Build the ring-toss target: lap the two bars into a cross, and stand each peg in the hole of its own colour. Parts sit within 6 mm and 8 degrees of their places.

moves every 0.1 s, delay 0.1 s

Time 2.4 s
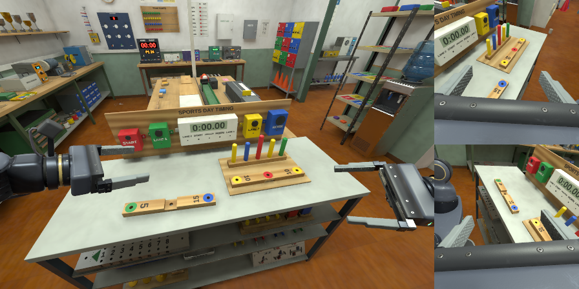C536 R567575312412535530520470593110e581540228 L449567329574537557560504420110e428547221

hold
B500498501
B501492505
B503483510
B505474516
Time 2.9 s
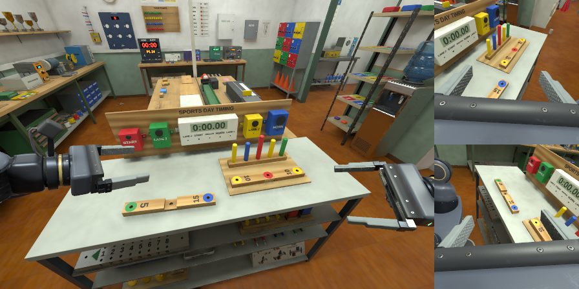C536 R567575312412536530520470593110e581540227 L449568329574536557560504420110e428547222

L503499500 B506467521
R502500500 B507459526
B509452530
B510446533
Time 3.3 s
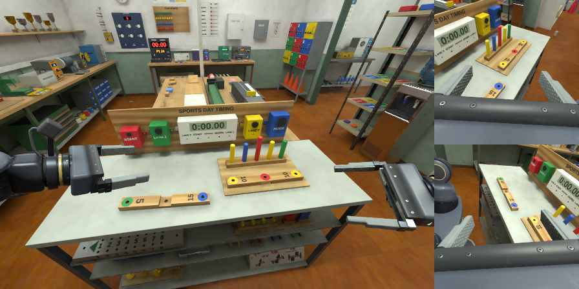C536 R567575312412536530520470593110e579540227 L449567329574536557560504420110e426547222

B511440537
B512436540
B514432543
B514430545
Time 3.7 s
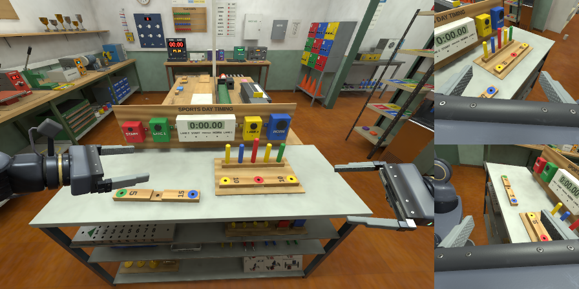C536 R567575312412535530520470593110e577540227 L449567330574536557560504420110e424547223

B514429545
B515427546
B515426546
B514430544
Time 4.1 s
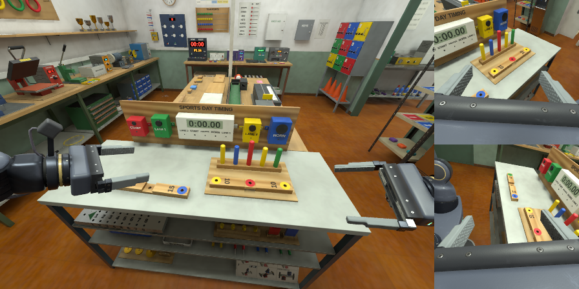C536 R567575312412535530520470593110e576540227 L449567330574537557560504420110e423547223

B513430544
B513435541
B512439538
B511445535
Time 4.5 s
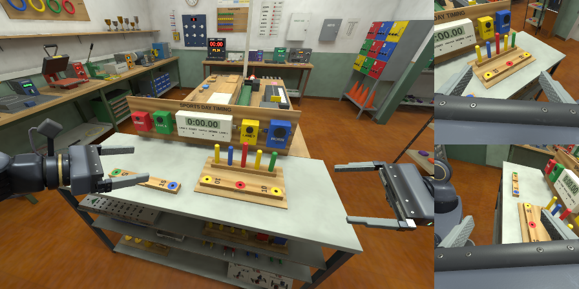C536 R567575312411535530520470593110e577540227 L449567330574537557560504420110e424547223

B509449532
B508456528
B506464523
B505471518
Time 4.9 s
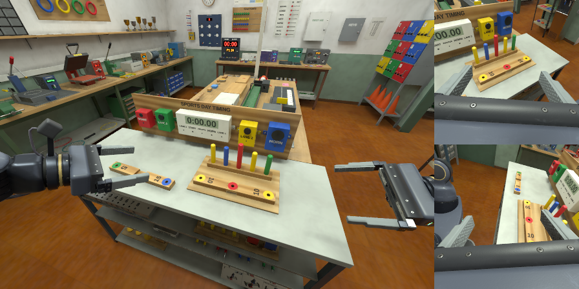C536 R567575312411535530520470593110e578540227 L449567330574537557560504420110e425547222

B503480512
B502489507
hold
hold
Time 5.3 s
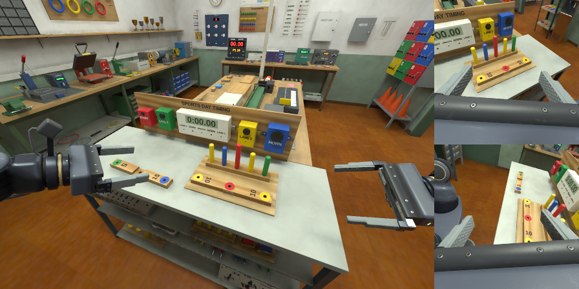C536 R567575312411535530520470593110e580540228 L448567330574537557560504420110e427547221

hold
hold
hold
R500498500 L500498500
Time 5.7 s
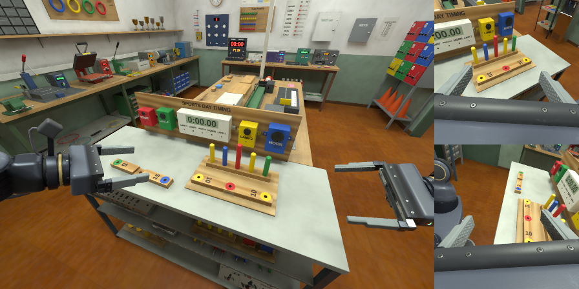C536 R567575312412535530520470593110e581540228 L449567330574537557560504420110e428547221

R499493500e500494500 L500494500e500494500
R499486499e500486500 L500486500e500486500
R500479499e500480500 L499479499e500480500
R500473499e500478499 L499473499e500478500
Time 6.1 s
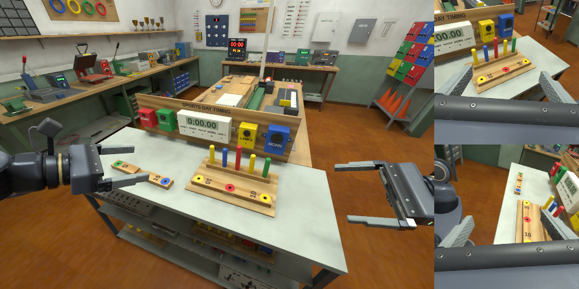C536 R567574312412535530520470593110e581541227 L449567330574536557560504420110e428548221

R500474500e501479499 L500474500e500478500
R500477500e501479500 L500477500e500478500
R500479500e500479500 L500479500e500479500
R500478500e499478500 L500479499e500479500
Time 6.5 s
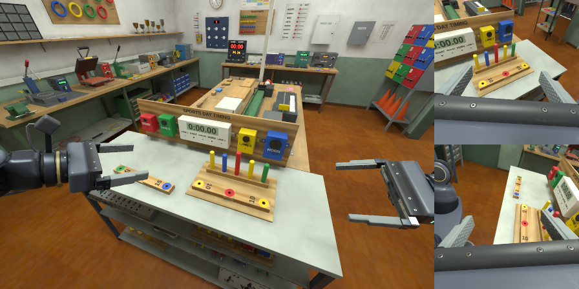C536 R567573312412535530520470593110e581542227 L449566330574537557560504420110e428548221

R499478499e500478500 L500478499e500478500
R500479499e500478500 L500478499e500478500
R500482500e500478501 L500482500e500478500
R500489500e500482502 L500489500e500482500
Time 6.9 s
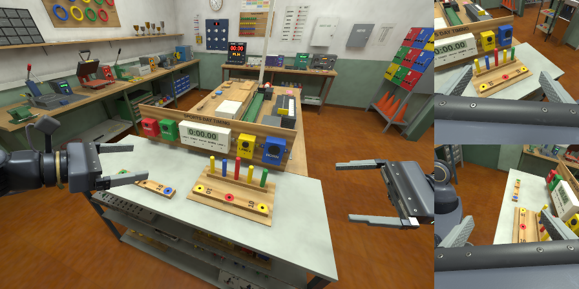C536 R567573312412535530520470593110e581542227 L449566329574537557560504420110e428548221

hold
hold
hold
hold
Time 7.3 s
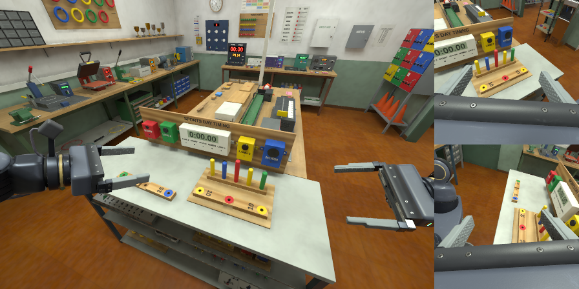C536 R567575312412535530520470593110e581540228 L449568330574537557560504420110e428547221

hold
L506512507500504502468
L513526514499507505500
L519538521498511507500
L521542523498512507500
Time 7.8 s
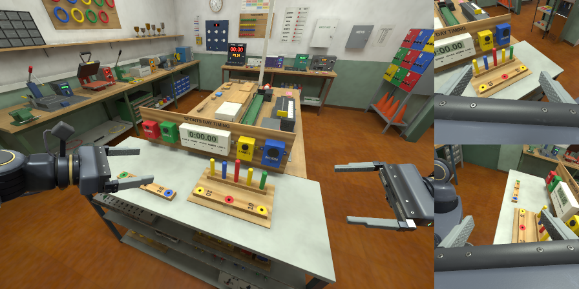C536 R567575312412535530520470593110e581540228 L451572332575539553555506417104e426545226

L522545525498513508500
L522544524499512508500
L522544524499513508500
L521544524498512508500
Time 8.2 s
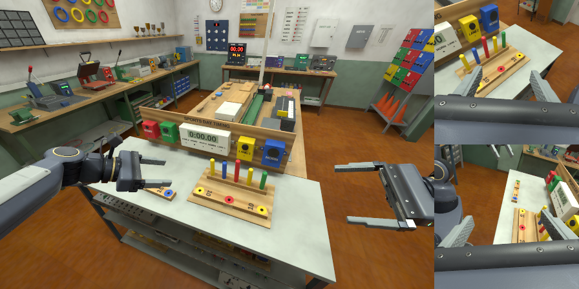C536 R567575312412535530520470593110e581540227 L461591342579549537538509408078e422540246

L521544524498512508500
L521543524499512508500
L522544524499513508500
L521543523498513508500
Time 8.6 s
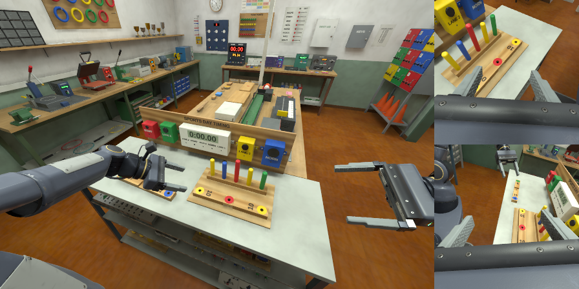C536 R567575312412535530520470593110e581540227 L470610353578559521520510402078e423538271

L520544523498512508500
L520545524499512509500
L520544524499512508500
L521544524499513508500
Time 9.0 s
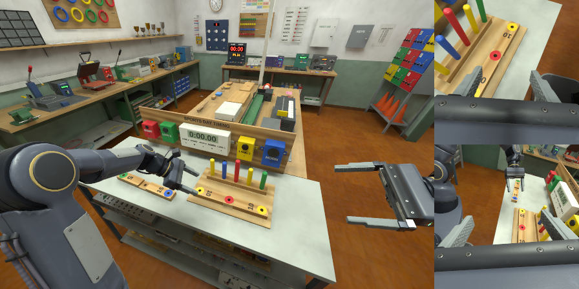C536 R567575312412535530520470593110e581540227 L478628363573568506500508400078e429544295

L520544524499513508500
L520543524499513508500
L519543524498512508500
L519541523499511508500
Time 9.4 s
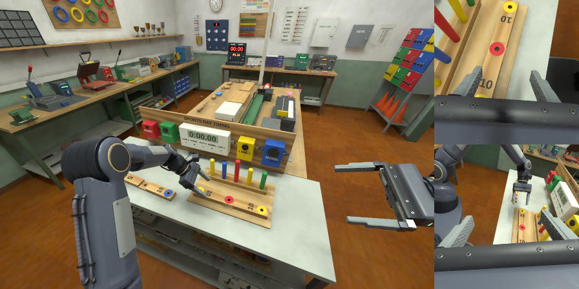C536 R567575312412535530520470593110e581540227 L487647373564576491480505402078e438556317

L515534519499510507500
L511526515500508505500
L505513508
L501504501500501501500
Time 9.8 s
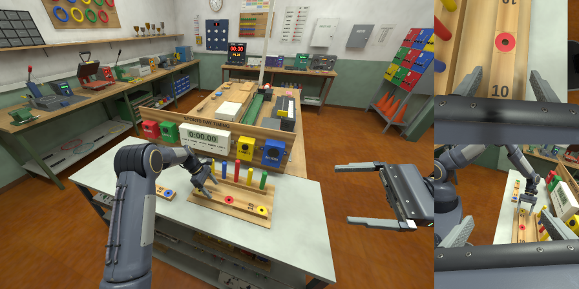C536 R567575312412535530520470593110e581540226 L494662382554582480465500406078e448570330

L499499499
hold
L501501499
L507508497
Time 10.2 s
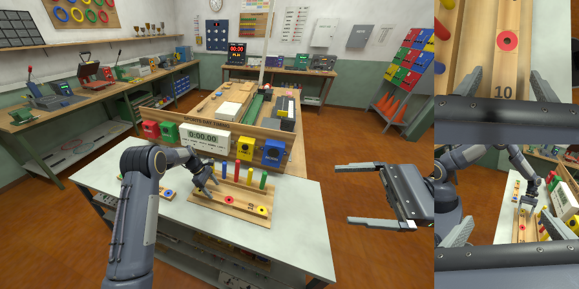C536 R567575312412535530520470593110e581540227 L494663382553582479464500407078e449571331

R499499499 L513515495
L516521494
L515522494
L512521495
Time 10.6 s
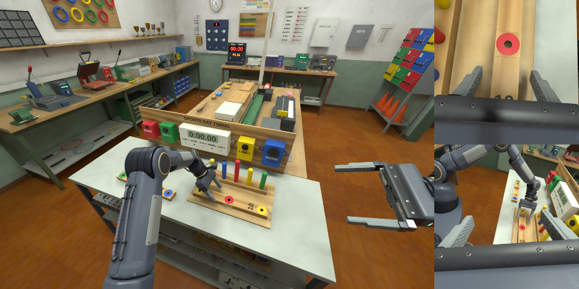C536 R567575312412535530520470593110e581540227 L499669381553582479465500406078e452573333

L508517496
L504511497
hold
hold
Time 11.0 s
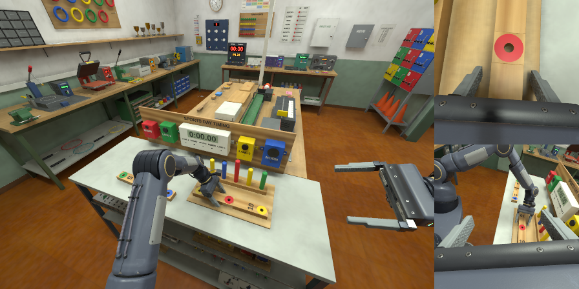C536 R567575312412535530520470593110e581540227 L503677380553582479465500406078e454577335

L499499499501500500460
L500499499501500500460
L500499499500500500460
L500499500500500500460
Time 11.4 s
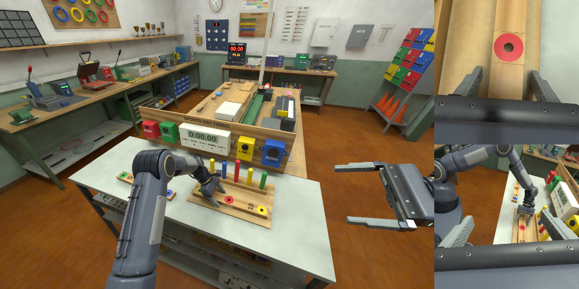C536 R567575312412535530520470593110e581540227 L503677380553582480465500406071e454577335

L499499500500500500460
L499499499500500500490
L499499499500500500490
L499499499500500500490
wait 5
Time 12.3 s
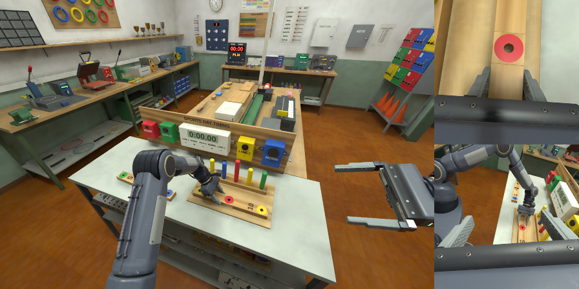C536 R567575312412535530520470593110e581540227 L503677380553582480465500406050e454577335

hold
L498498499
hold
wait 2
L496483498500498500500
